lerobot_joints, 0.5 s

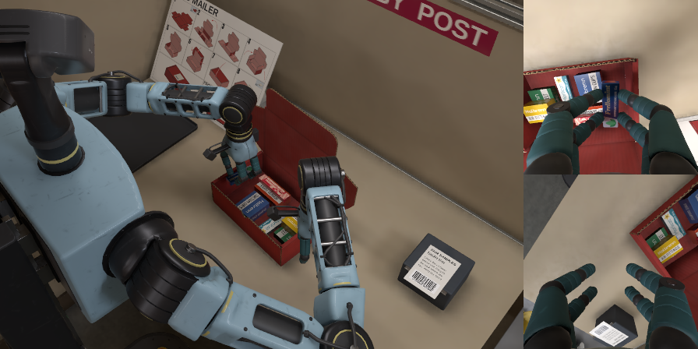R joints 43 51 -47 121 67 -106 6, 403 -209 966, 0 0 -100, 65 76 0, 40, tips 18 -28 131, 19 28 131, -19 28 131, -19 -28 131. L joints 52 25 -63 97 56 -101 -37, 451 78 910, -1 1 -100, 14 99 1, 17, tips 19 16 130, 19 -17 130, -19 -17 130, -19 17 130. Torso joints 752. Base. Camera -88 -618 1919, 43 49 -76, 75 -66 0
{"right_j1.pos": 42.9, "right_j2.pos": 51.5, "right_j3.pos": -47.4, "right_j4.pos": 120.9, "right_j5.pos": 67.0, "right_j6.pos": -105.6, "right_j7.pos": 5.9, "right_grip.pos": 36, "right_thumb_x.pos": 18.4, "right_thumb_y.pos": -27.9, "right_thumb_z.pos": 131.2, "right_index_x.pos": 18.6, "right_index_y.pos": 28.3, "right_index_z.pos": 130.8, "right_middle_x.pos": -18.6, "right_middle_y.pos": 28.3, "right_middle_z.pos": 131.0, "right_ring_x.pos": -18.6, "right_ring_y.pos": -27.8, "right_ring_z.pos": 131.0, "left_j1.pos": 51.8, "left_j2.pos": 24.9, "left_j3.pos": -63.4, "left_j4.pos": 97.1, "left_j5.pos": 56.5, "left_j6.pos": -101.2, "left_j7.pos": -37.2, "left_grip.pos": 15, "left_thumb_x.pos": 18.7, "left_thumb_y.pos": 16.2, "left_thumb_z.pos": 129.8, "left_index_x.pos": 18.6, "left_index_y.pos": -17.0, "left_index_z.pos": 130.4, "left_middle_x.pos": -18.6, "left_middle_y.pos": -16.6, "left_middle_z.pos": 130.1, "left_ring_x.pos": -18.6, "left_ring_y.pos": 16.6, "left_ring_z.pos": 130.4, "t1.pos": 752.4, "forward.pos": 0.0, "left.pos": 0.0, "turn_left.pos": 0.0}

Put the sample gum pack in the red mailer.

{"right_j1.pos": 42.8, "right_j2.pos": 51.6, "right_j3.pos": -47.3, "right_j4.pos": 120.9, "right_j5.pos": 67.1, "right_j6.pos": -105.5, "right_j7.pos": 5.8, "right_grip.pos": 36, "right_thumb_x.pos": 18.4, "right_thumb_y.pos": -28.6, "right_thumb_z.pos": 131.2, "right_index_x.pos": 18.6, "right_index_y.pos": 28.4, "right_index_z.pos": 130.7, "right_middle_x.pos": -18.6, "right_middle_y.pos": 28.6, "right_middle_z.pos": 130.8, "right_ring_x.pos": -18.6, "right_ring_y.pos": -28.0, "right_ring_z.pos": 130.9, "left_j1.pos": 48.3, "left_j2.pos": 17.1, "left_j3.pos": -67.3, "left_j4.pos": 88.9, "left_j5.pos": 50.0, "left_j6.pos": -95.5, "left_j7.pos": -28.7, "left_grip.pos": 2, "left_thumb_x.pos": 18.7, "left_thumb_y.pos": 5.7, "left_thumb_z.pos": 125.5, "left_index_x.pos": 18.6, "left_index_y.pos": 0.0, "left_index_z.pos": 123.4, "left_middle_x.pos": -18.6, "left_middle_y.pos": -0.6, "left_middle_z.pos": 123.4, "left_ring_x.pos": -18.6, "left_ring_y.pos": -0.1, "left_ring_z.pos": 123.6, "t1.pos": 752.4, "forward.pos": 0.0, "left.pos": -0.1, "turn_left.pos": 0.0}
